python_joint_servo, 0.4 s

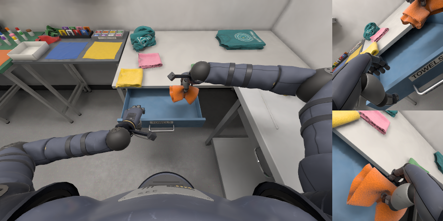R joints 85 36 -98 104 48 -67 74, 575 -97 898, 0 0 -100, 99 11 0, 18, tips 16 35 122, 20 68 125, 4 68 125, -12 65 122, -28 65 109. L joints 35 47 -76 138 -8 -84 78, 420 122 850, 30 -2 -95, -95 8 -31, 60, tips 14 -9 124, 21 -84 125, 4 -84 126, -13 -85 122, -28 -88 109. Torso joints 674. Base. Head 0 56. Camera 121 0 1373, 56 0 -83, 0 -100 0
right.servo_j([1.483, 0.627, -1.709, 1.823, 0.831, -1.161, 1.290])
right.gripper.move(0.018)
right.move_thumb(0.016, 0.035, 0.122)
right.move_index(0.020, 0.068, 0.125)
right.move_middle(0.004, 0.068, 0.125)
right.move_ring(-0.012, 0.065, 0.122)
right.move_little(-0.028, 0.065, 0.109)
left.servo_j([0.614, 0.828, -1.325, 2.405, -0.145, -1.474, 1.361])
left.gripper.move(0.060)
left.move_thumb(0.014, -0.009, 0.124)
left.move_index(0.021, -0.084, 0.125)
left.move_middle(0.004, -0.084, 0.126)
left.move_ring(-0.013, -0.085, 0.122)
left.move_little(-0.028, -0.088, 0.109)
torso.move(0.674)
base.move(0.000, 0.000, 0.000)
head.move(-0.001, 0.976)

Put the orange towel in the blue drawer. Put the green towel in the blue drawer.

right.servo_j([1.389, 0.579, -1.730, 1.777, 0.714, -1.160, 1.387])
right.gripper.move(0.003)
right.move_thumb(0.017, 0.049, 0.118)
right.move_index(0.021, 0.058, 0.123)
right.move_middle(0.004, 0.065, 0.124)
right.move_ring(-0.012, 0.064, 0.122)
left.servo_j([0.788, 0.940, -1.136, 2.358, 0.359, -1.428, 1.234])
left.gripper.move(0.071)
left.move_thumb(0.015, -0.003, 0.124)
left.move_index(0.021, -0.091, 0.125)
left.move_middle(0.004, -0.091, 0.126)
left.move_ring(-0.013, -0.092, 0.122)
left.move_little(-0.028, -0.093, 0.108)
